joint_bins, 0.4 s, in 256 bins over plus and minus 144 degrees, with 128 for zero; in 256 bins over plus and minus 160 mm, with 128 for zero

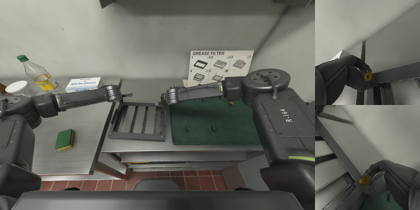R joints 92 24 -119 96 43 -51 87, 568 -42 51, 3 1 -100, 98 20 3, 18, tips 11 26 103, 21 58 105, 5 56 105, -8 34 52, -17 33 47. L joints 80 47 -102 98 39 -68 92, 585 238 52, 3 1 -100, -92 -39 -3, 20, tips 12 -24 104, 20 -57 105, 5 -57 105, -8 -34 51, -17 -33 47. Torso joints 788. Base. Head 0 50. Camera 131 1 573, 63 0 -77, 0 -100 0

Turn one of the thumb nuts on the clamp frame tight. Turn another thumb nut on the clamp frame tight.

126 124 131 125 131 115 141 0 130 132 126 128 125 126 127 127 127 128 128 126 128 128 126 129 128 126 128 128 129 129 17 128 128 128 128 128 128 128 128 128 128 127 126 127 127 125 129 128 128 128 128 128
